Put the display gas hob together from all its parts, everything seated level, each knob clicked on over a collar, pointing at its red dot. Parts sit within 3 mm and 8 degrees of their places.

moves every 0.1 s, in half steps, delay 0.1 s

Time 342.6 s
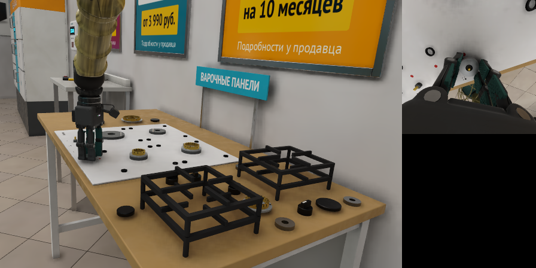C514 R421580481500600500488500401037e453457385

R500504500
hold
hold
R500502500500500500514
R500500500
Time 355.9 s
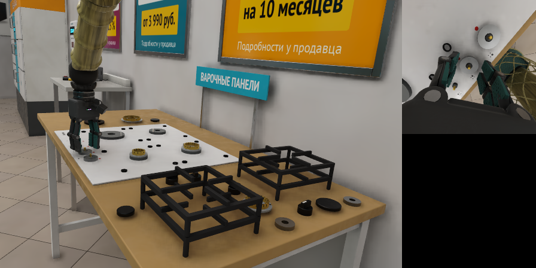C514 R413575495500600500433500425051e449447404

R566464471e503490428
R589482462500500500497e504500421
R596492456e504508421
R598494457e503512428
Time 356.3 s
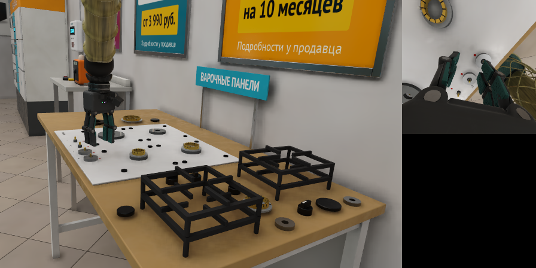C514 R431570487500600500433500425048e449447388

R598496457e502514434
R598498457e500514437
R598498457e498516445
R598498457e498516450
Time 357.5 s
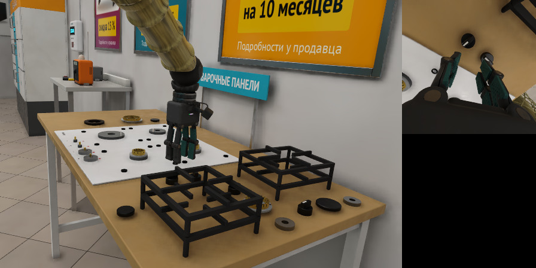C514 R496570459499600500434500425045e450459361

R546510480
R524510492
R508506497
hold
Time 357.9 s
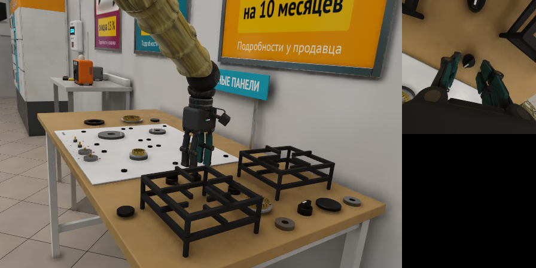C514 R503572456499600500433500425045e450461361

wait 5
R499498502
hold
hold
R497498501
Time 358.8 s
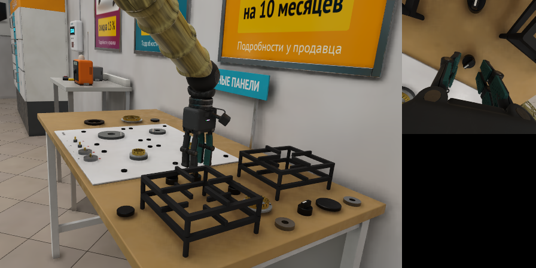C514 R502572456500600500434500425045e450461361

hold
R499500502
R499510502
R496524503
R497536501
R499540502
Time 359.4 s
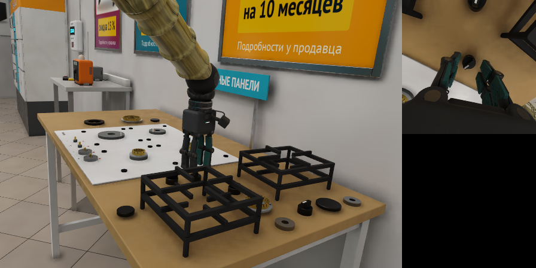C514 R502575456500600500434500425045e451462363

R499532502
R499518502e503514499
R497508501
hold
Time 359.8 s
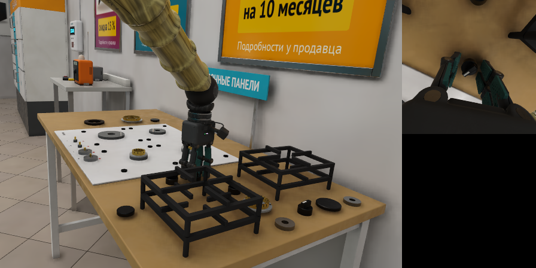C514 R502582456500600500433500425045e452465364

hold
R500498500500500500460
R500498500500500500460
R500498500500500500460
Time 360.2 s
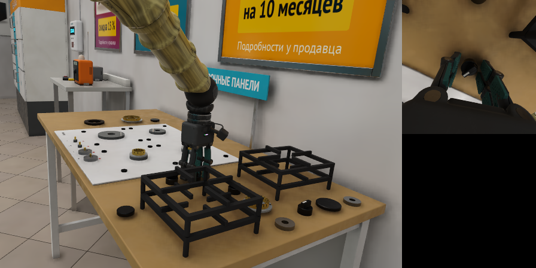C514 R502582456500600500433500425041e452465364

R499498502500500500468
hold
hold
hold
R498486499
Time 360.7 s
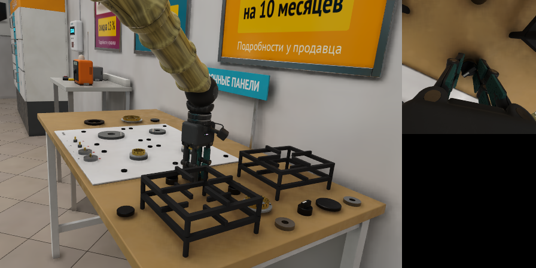C514 R502582456500600500434500425031e452465364

R496472500
R481452506500504500500
R461444512500510500500
R430454523500526500500e489468490
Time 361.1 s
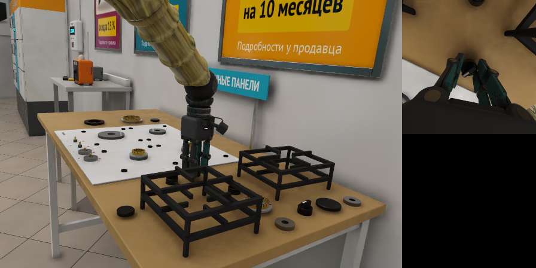C514 R500574457500600500432500427031e450460361

R401474533500542500500e491468500
R388488536500552500500e492464512
R385494537499558502500e495466520
R385498537499560502500e497470528
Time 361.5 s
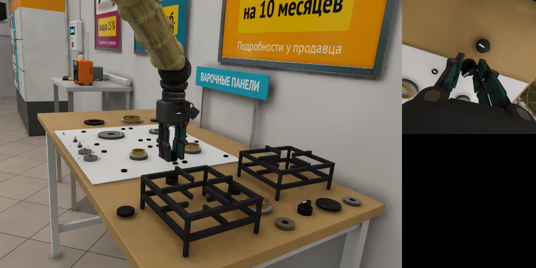C514 R478569464501600501412501453031e448452363

R385500537499558502500e497468537
R385502537501558503500e496468543
R385502537501560503500e496468547
R387502538499560502500e497468555
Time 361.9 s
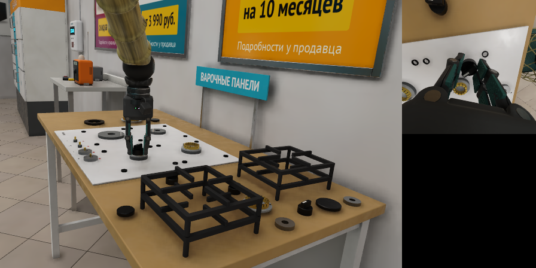C514 R453569471501600500400501497031e447444372

R391504535499556502500e497474564
R402508531502544501500e497480559
R418508526502532501500e496486552
R439508519501518503500e498496544
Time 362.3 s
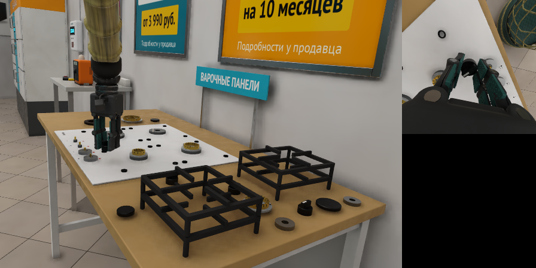C514 R430570478501600500406501534031e446439386

R458508513499506502500e500498531
R473508509
R483508507
R488506505
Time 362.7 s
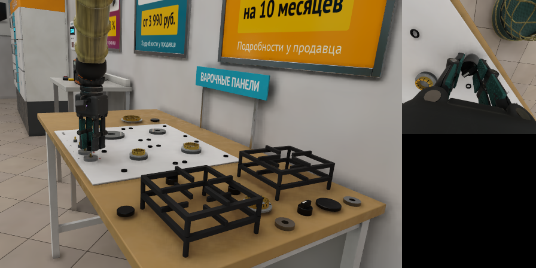C514 R422572481500600500408500539030e446439391

R495504502
hold
R500500500
hold
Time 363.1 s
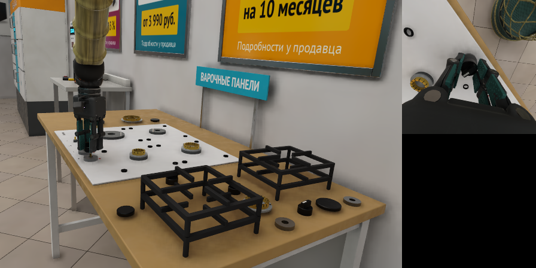C514 R421573481500600500408500538030e446439392

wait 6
R500502500
R499506497
R499510497
R501510498
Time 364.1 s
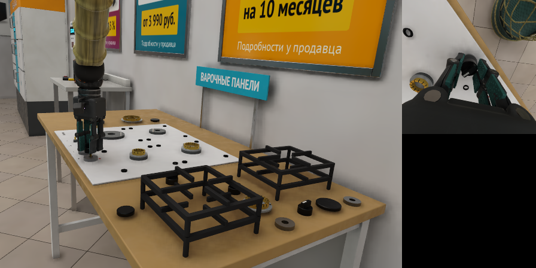C514 R421574481500600500408500538030e447440392

R500510500
R498510499
R498512499
R500512500
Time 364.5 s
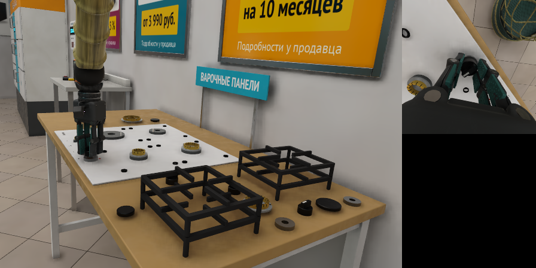C514 R421577481500600500408500538030e447441393

R500510500
R500510500e504512500
R500516500
R500520500
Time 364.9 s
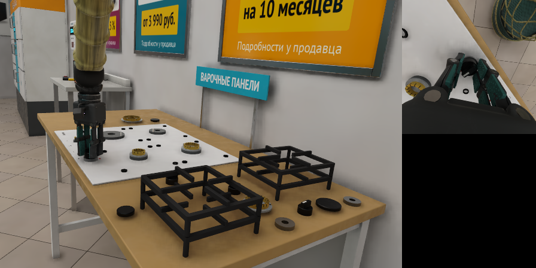C514 R421577481500600500408500538030e447442393

R500526500
R500530500
R502502501
R500500500
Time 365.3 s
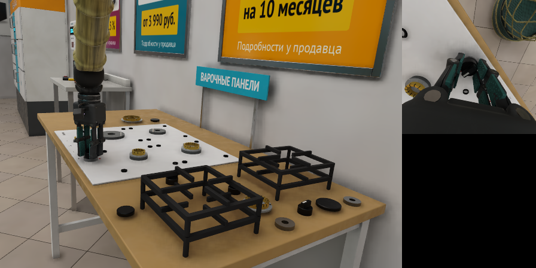C514 R421578481500600500408500538030e447441394

hold
hold
hold
hold
hold
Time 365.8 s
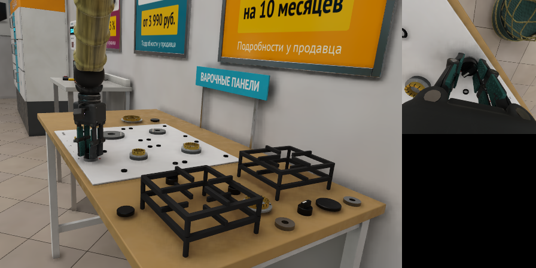C514 R421578481500600500408500538030e447441394

hold
hold
R500498500
R500496500
hold
hold
R500500500
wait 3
R500498500502500501511
R500496500
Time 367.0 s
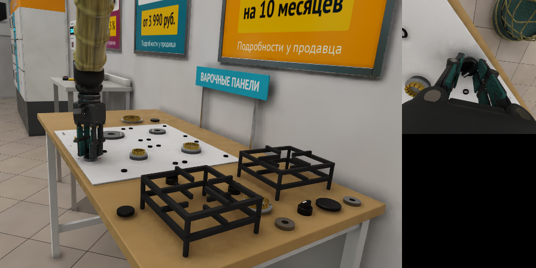C514 R421578481500600500408500538041e447441394

hold
hold
hold
hold
hold
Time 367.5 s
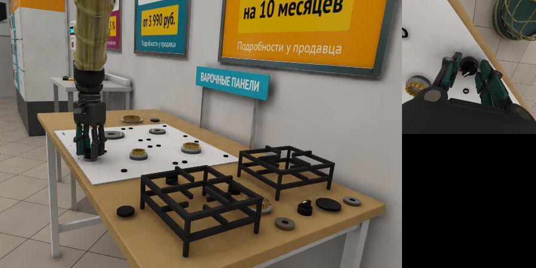C514 R421577481500600500408500538042e447441393

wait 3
R498502499
hold
R500500500
hold
R500496500
R500486500
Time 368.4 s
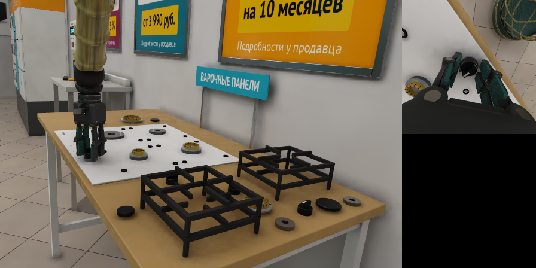C514 R421578481500600500408500538042e447441393

R503472499
R517458493e494484463
R537448485e493486443
R567456473500498500500e493494429
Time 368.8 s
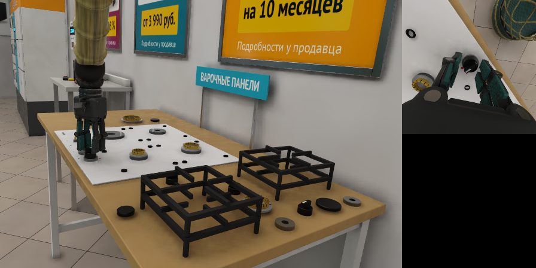C514 R424570480500600500408500538042e446438386

R589470466500494500500e496504424
R599480462499488502500e498516428
R600482461500486500503e497518434
R600482461501484498500e496518440
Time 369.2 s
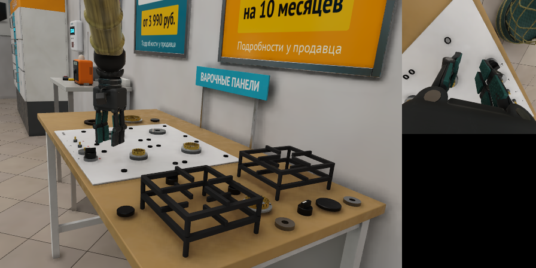C514 R444564472499600501405499532042e445440369

R600482461498484499500e497518447
R599484462498484499500e497518456
R599484462499484497500e497518461
R600482461499484497500e498518468
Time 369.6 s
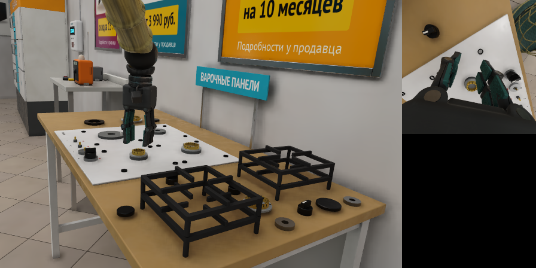C514 R469560462499600501402499519045e444445359

R599482462501484498500e499518475
R599484462501484498500e501518480
R599484462498484499500e502516487
R600484461498484499500e504518493
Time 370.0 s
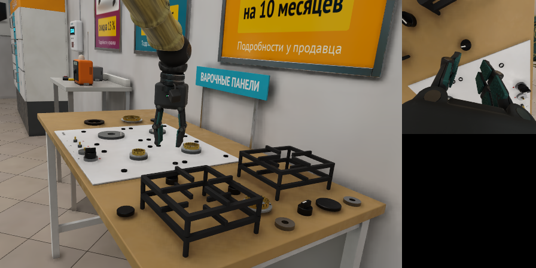C514 R488557454499600501400499508045e445449354

R600488461499484497500e506520496
R599496462499484497500e509520504
R599508462499486497500e512524513
R593528466501486498500e515534519
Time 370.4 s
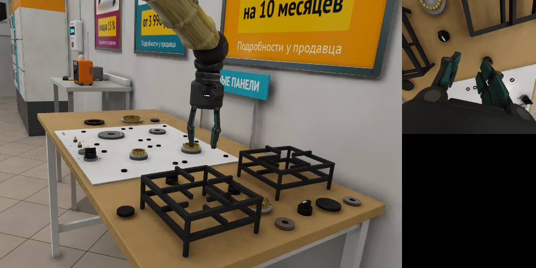C514 R511555445499600500400499496045e447454355

R584546471501488498500e519540525
R560560479499492497500e518538527
R535566488499496497500e515534523
R513552496e508526511
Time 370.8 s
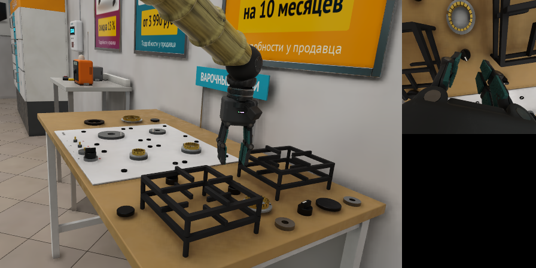C514 R527566439499600501401499488045e450463360

R502532501
R499514502
hold
hold
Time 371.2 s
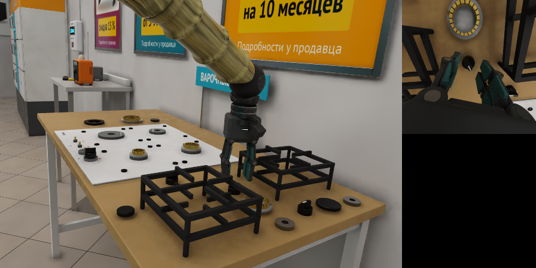C514 R528572439499600501401500488045e451465361

hold
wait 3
R496498503
hold
hold
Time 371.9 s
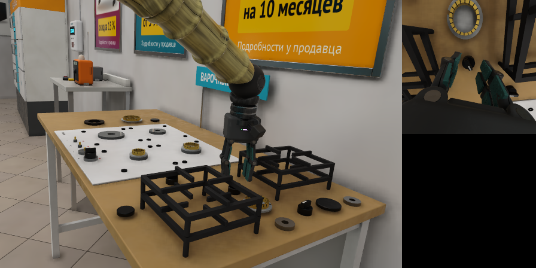C514 R528572439500600501401500488045e451465361

hold
R500510504
R499522506
R499534506
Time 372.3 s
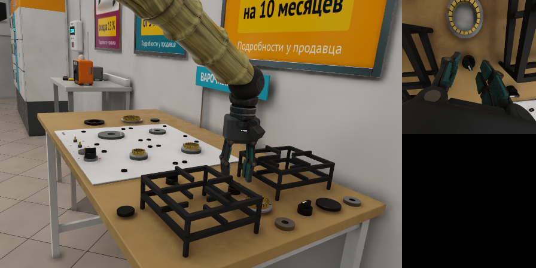C514 R528575440500600501401500488045e451466362

R500538504
R499530502
R499518502
R499506502
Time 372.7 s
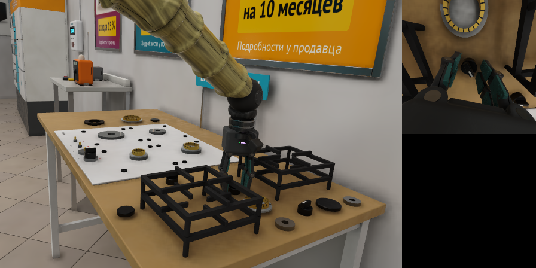C514 R528582440499600501401500488045e452469365

hold
R498498499500500500460
R498498499500500500460
R499498502500500500460
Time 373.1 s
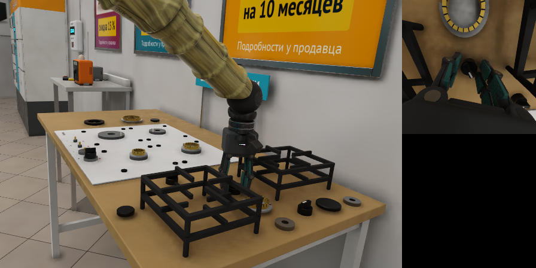C514 R528582440499600501401500488031e452469364

R499498502500500500490
R499498502500500500490
R498498499500500500490
hold
hold
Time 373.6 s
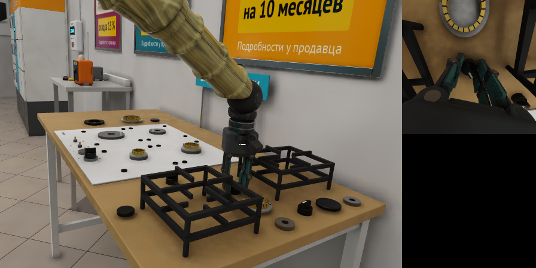C514 R528582440499600501401499488030e452469364

R499498502
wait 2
R499486502
R497472501e495490488
R486452506e494480486
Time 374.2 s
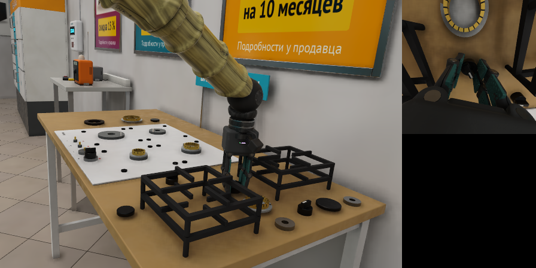C514 R528579440499600501401500488030e452468363

R468442515500504500500e489468481
R436450530498516499500e487458485
R409468544499530502500e486456488
R396478551499542502500e487456498
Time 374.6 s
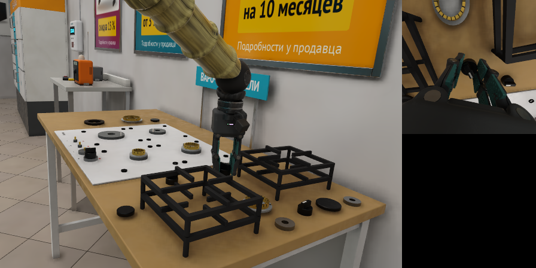C514 R515569446500600501400500500030e449459360

R394486550499550502500e490460506
R396490551499554502500e491460513
R394492550501556503500e493462519
R394492552501556503500e492460525
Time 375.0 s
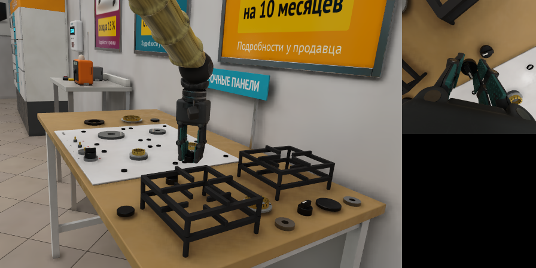C514 R492566457500600500408500539030e447450362

R394494552499556502500e494460535
R394494552499554502500e493460541
R394494552501554503500e491456549
R394494552501556503500e489456553
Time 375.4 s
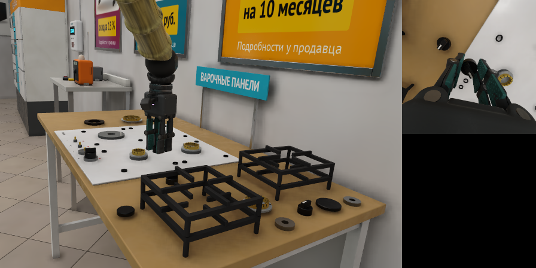C514 R469565468500600500432500573030e445440371

R396492551500556500500e487456561
R396494551499554502500e487456567
R396494551501554503500e483454574
R394496550502556501500e478454579
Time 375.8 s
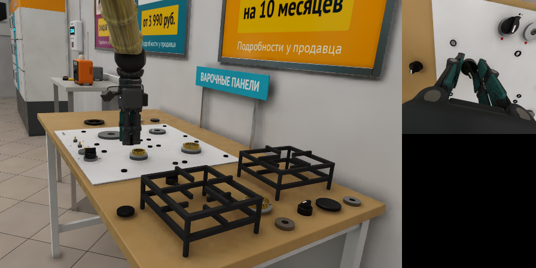C514 R446564479500600500468500595030e442429386

R394498550500554500500e475458586
R396502551499552502500e471460593
R401508551501546503500e470466597
R414516542502532501500e475478586
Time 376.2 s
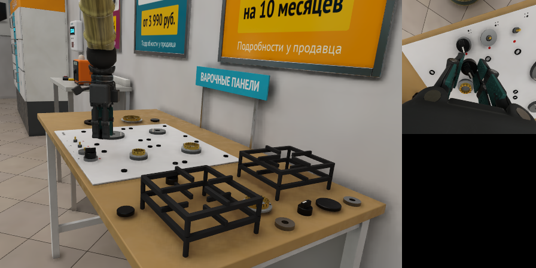C514 R423564490500600500506500600030e435420407

R432522533502520501500e481492573
R455526522501510503500e488504555
R473526513e495510538
R485520508500500500500e499510524
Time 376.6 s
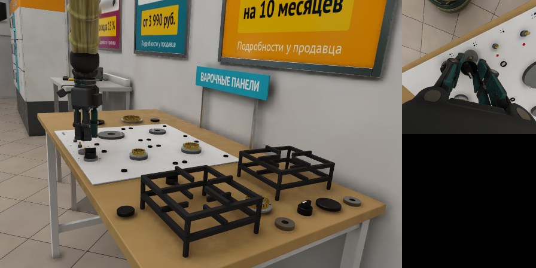C514 R412570495499600500516500599030e432420420

R492516503
R496512500
R499508502
hold
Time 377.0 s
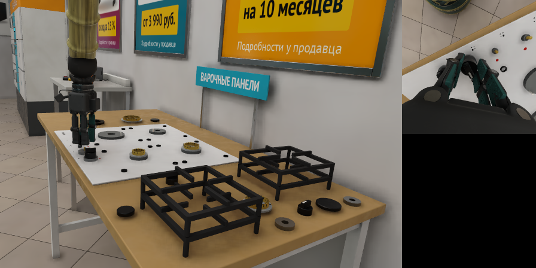C514 R411573496500600500516500599030e432421423

R500500500
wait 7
R501500498
hold
hold
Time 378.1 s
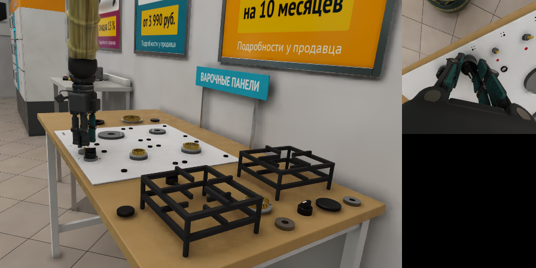C514 R411573495500600500516500599030e432421423

hold
R500502500
R500504500
R501508498
R501508498
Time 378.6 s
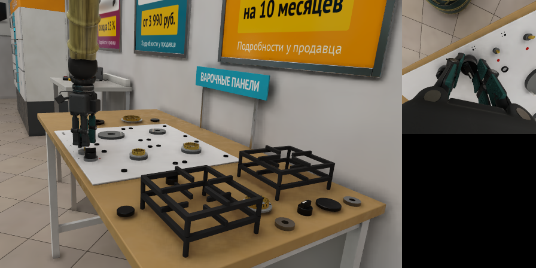C514 R412574495500600500516500599030e432421423

R500508500
R500510500
R500510500
R500510500
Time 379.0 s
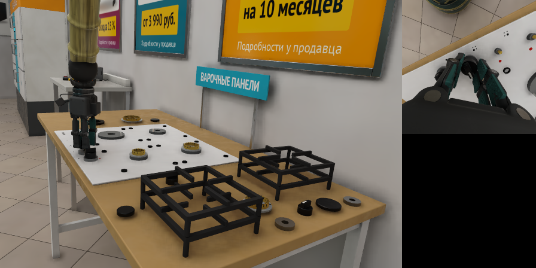C514 R412576495500600501515499599030e432422425

R500514500
R500514500e506512505
R500512500
R498512499
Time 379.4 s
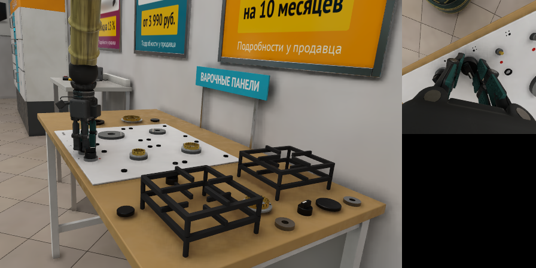C514 R412577495500600500516500599030e433424426

R500516500
R500522500
R500526500
R501530498
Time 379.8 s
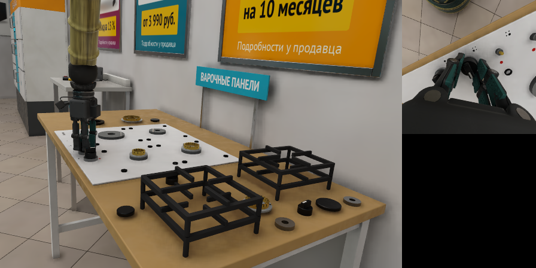C514 R412578495500600500516500599031e433424426

R502502501
R500502500
hold
hold
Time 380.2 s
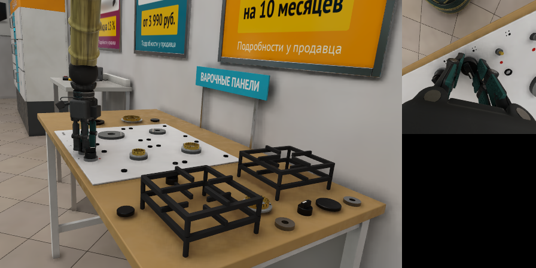C514 R412578495500600501516499599030e432423426

hold
hold
R500500500
hold
R499498497
R499496497
hold
hold
R498498499500500500500
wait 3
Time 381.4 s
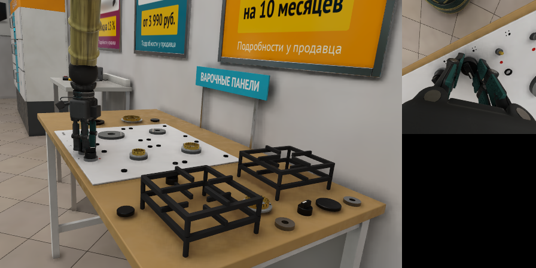C514 R412578495500600501516499599030e432423426

R500500500
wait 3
R498498499498500499511
R499496497
hold
R500498500
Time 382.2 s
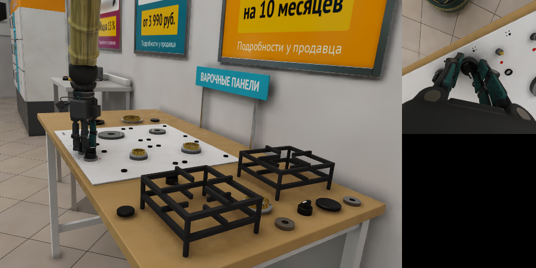C514 R412577495500600500516500599042e432423426

hold
hold
hold
hold
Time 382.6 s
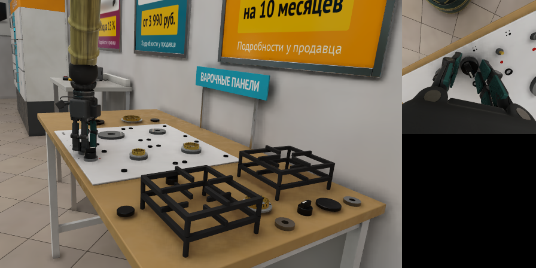C514 R412577495500600500516500599042e432423426

R500490500
R500478500
R498456499e494478472
R497438501e491470460
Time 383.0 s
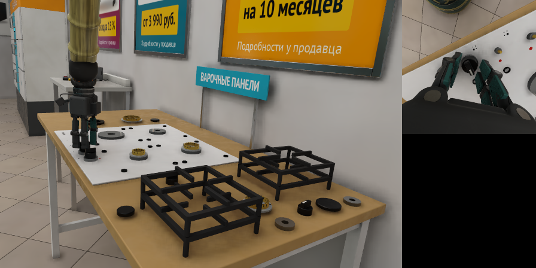C514 R412572495500600500516500599042e431420423

R499424502e488466452
R500418500e487464446
R500424500e487468451
R498440499e489476463
